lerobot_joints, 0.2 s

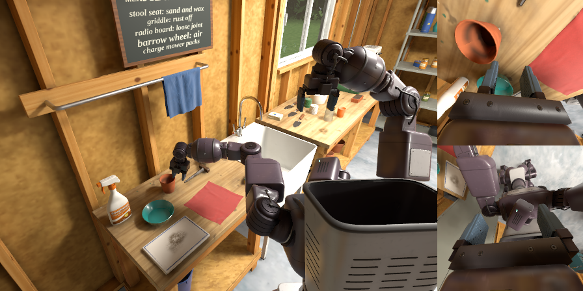R joints 159 40 -65 78 -33 115 -84, 310 58 1536, 0 0 -100, 0 -100 0, 94. L joints 106 15 110 89 92 78 80, 605 586 1015, 8 14 -99, -30 -94 -16, 43. Torso joints 197. Camera -464 423 1878, 84 -4 -53, -5 -100 0
{"right_j1.pos": 159.1, "right_j2.pos": 39.7, "right_j3.pos": -65.3, "right_j4.pos": 78.0, "right_j5.pos": -32.6, "right_j6.pos": 115.2, "right_j7.pos": -84.0, "right_grip.pos": 100, "left_j1.pos": 106.3, "left_j2.pos": 15.2, "left_j3.pos": 110.4, "left_j4.pos": 88.8, "left_j5.pos": 91.9, "left_j6.pos": 77.8, "left_j7.pos": 80.0, "left_grip.pos": 46, "t1.pos": 197.2}

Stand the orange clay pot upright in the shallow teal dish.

{"right_j1.pos": 159.2, "right_j2.pos": 39.7, "right_j3.pos": -65.3, "right_j4.pos": 78.0, "right_j5.pos": -32.5, "right_j6.pos": 115.2, "right_j7.pos": -83.9, "right_grip.pos": 100, "left_j1.pos": 106.0, "left_j2.pos": 15.9, "left_j3.pos": 110.5, "left_j4.pos": 87.7, "left_j5.pos": 91.9, "left_j6.pos": 77.8, "left_j7.pos": 80.3, "left_grip.pos": 46, "t1.pos": 196.7}
